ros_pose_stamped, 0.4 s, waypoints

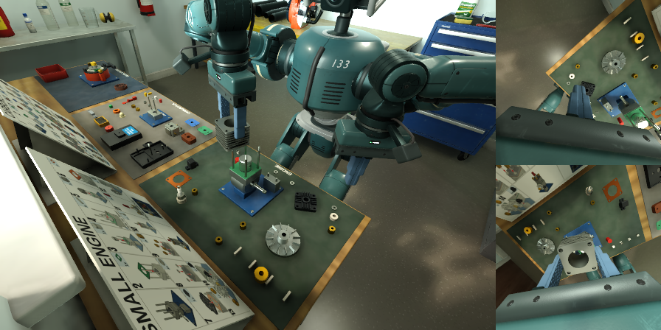R 481 3 250, 0 1 -100, -32 -95 -1, 57. L 386 248 187, 0 0 -100, 59 -81 0, 0. Base. Camera 791 319 528, -56 -49 -67, -67 74 2
right_pose: {position: {x: 0.4813, y: 0.0027, z: 0.2497}, orientation: {x: -0.987, y: 0.161, z: 0.000, w: 0.004}}
right_gripper: {position: 0.0574}
left_pose: {position: {x: 0.3860, y: 0.2478, z: 0.1871}, orientation: {x: 0.951, y: 0.310, z: 0.000, w: 0.001}}
left_gripper: {position: 0.0000}
base: {forward: 0.0000, left: 0.0000, turn_left: 0.000}

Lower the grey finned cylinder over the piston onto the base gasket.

right_pose: {position: {x: 0.4407, y: 0.0055, z: 0.2342}, orientation: {x: -1.000, y: 0.018, z: 0.002, w: 0.002}}
right_gripper: {position: 0.0475}
left_pose: {position: {x: 0.3860, y: 0.2477, z: 0.1873}, orientation: {x: 0.951, y: 0.310, z: 0.000, w: 0.001}}
left_gripper: {position: 0.0002}
